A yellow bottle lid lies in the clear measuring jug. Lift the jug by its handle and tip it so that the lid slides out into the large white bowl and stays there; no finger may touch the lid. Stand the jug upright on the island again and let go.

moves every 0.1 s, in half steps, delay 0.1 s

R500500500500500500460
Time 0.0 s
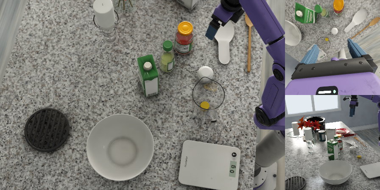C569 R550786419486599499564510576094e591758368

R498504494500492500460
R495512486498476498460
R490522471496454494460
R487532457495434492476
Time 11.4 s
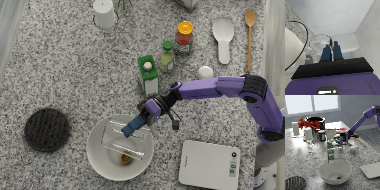C569 R476804335423505436492400502012e574762356

R567508517484500441500
R575516516483498439500
R581526516483494439500
R583534516484488441500
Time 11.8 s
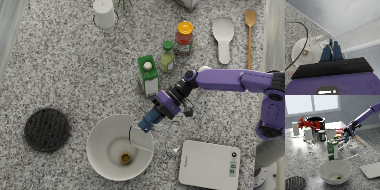C569 R491806340432531434449415513012e587758356

R581536512488474447500
R577536510492460452500
R571536509497452456500
R567534507499448462500
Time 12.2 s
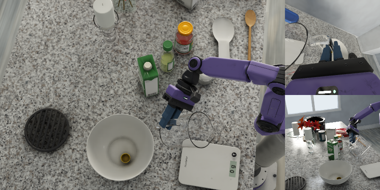C569 R509814343464548420418442502012e583759363

R565534509503446466500
R561534511506444469500
R559534512508440473500
R557534514508440475500
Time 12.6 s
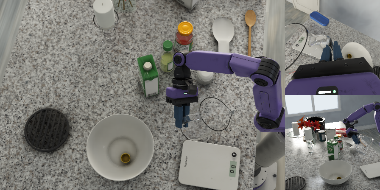C569 R523822345511556418413464465012e571762369

R553534516510440479500
R552534518513440483500
R550534518515440485500
R548536518515440487500
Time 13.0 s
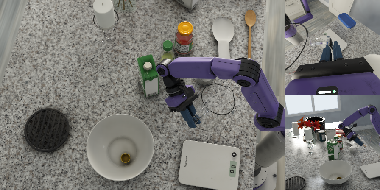C569 R534830349553558438435481426012e561767368

R544540521513440491500
R542544523514440493500
R540548523514438497500
R540552523512438497500
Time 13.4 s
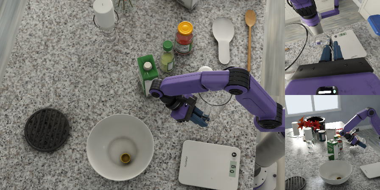C569 R544839354578558476475493403012e556769361

R536558523510446499500
R532564520508454501500
R525558512504470500500
R517548507502486500500
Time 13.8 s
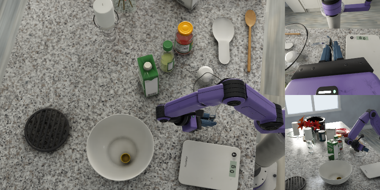C569 R552853359580559511514499401012e553772354

R508536503
R504528500
R500522500
R500518500
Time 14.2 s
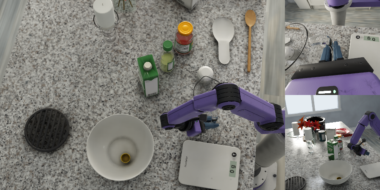C569 R554860360580558514517500402012e549774354

hold
hold
hold
R500502500498500500519
hold
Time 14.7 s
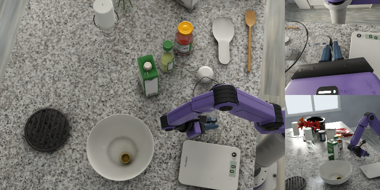C569 R554862360580558514517500402012e549775354

hold
hold
hold
hold
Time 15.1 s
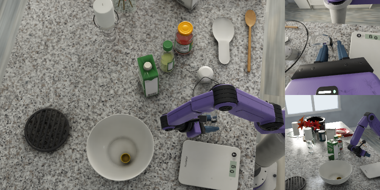C569 R554862360580559514518500402031e549775354

R496496498
R490492499
R480486496
R467478494500500504500
R457472493499500514500
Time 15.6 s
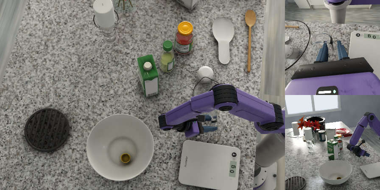C569 R550860359580559514517500402031e549775353

R455468493496500524500
R457456493494500531500e546466495
R461436493494500531500
R467420494496500528540
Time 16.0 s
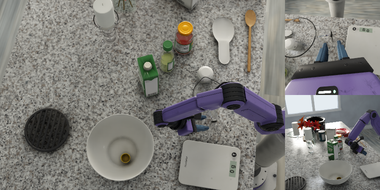C569 R541851357567574512517500402031e559768353

R474414496496500528540
R478412498496500522540
R482412497497500514540
R488426499498500506540
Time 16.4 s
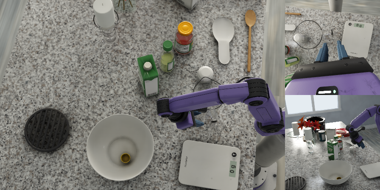C569 R535831356551585509517500402058e571762353

R494448500500500502522
R498472500
R500490500
R500498500
